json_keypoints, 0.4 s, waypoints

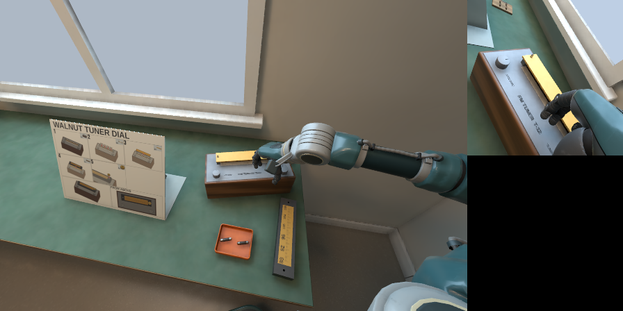R 454 -217 966, 0 0 -100, 95 33 0, 66, tips 15 6 124, 23 87 125, 6 87 125, -10 41 66, -21 39 59. Base. Camera 129 -25 1431, 66 -17 -73, -26 -97 0
{"arm": {"points": [453.9, -216.2, 1086.4, 413.1, -230.6, 966.5, 494.3, -202.6, 966.3], "thumb": [14.7, 6.2, 124.3], "index": [23.4, 87.0, 125.1], "middle": [6.0, 87.2, 125.2], "ring": [-9.7, 40.6, 65.6], "little": [-21.4, 39.2, 59.1]}, "base": [0.0, 0.0, 0.000]}

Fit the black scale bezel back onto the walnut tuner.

{"arm": {"points": [362.1, -235.4, 1025.3, 332.0, -266.2, 905.4, 392.9, -205.6, 905.3], "thumb": [14.8, 5.9, 124.3], "index": [23.4, 87.2, 125.1], "middle": [6.0, 87.4, 125.2], "ring": [-9.8, 40.4, 65.0], "little": [-21.4, 39.2, 59.2]}}
